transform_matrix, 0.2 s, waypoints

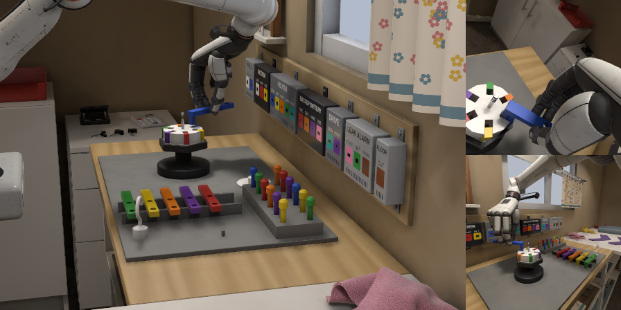R 644 80 162, -3 2 -100, -48 88 3, 14, tips 22 48 176, 34 83 178, 9 84 177, -14 61 79, -31 59 72. Base. Camera 243 -1760 583, 23 93 -28, 97 -24 0
matrix: -0.879 -0.475 -0.029 0.644 -0.476 0.879 0.022 0.080 0.015 0.033 -0.999 0.162; gripper: 0.014; thumb: 0.022 0.048 0.176; index: 0.034 0.083 0.178; middle: 0.009 0.084 0.177; ring: -0.014 0.061 0.079; little: -0.031 0.059 0.072
base: 0.000 0.000 0.000

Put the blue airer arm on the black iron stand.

matrix: -0.879 -0.475 -0.027 0.644 -0.476 0.879 0.021 0.079 0.014 0.032 -0.999 0.156; gripper: 0.000; thumb: 0.024 0.076 0.166; index: 0.031 0.069 0.172; middle: 0.008 0.069 0.171; ring: -0.015 0.060 0.079; little: -0.030 0.059 0.072
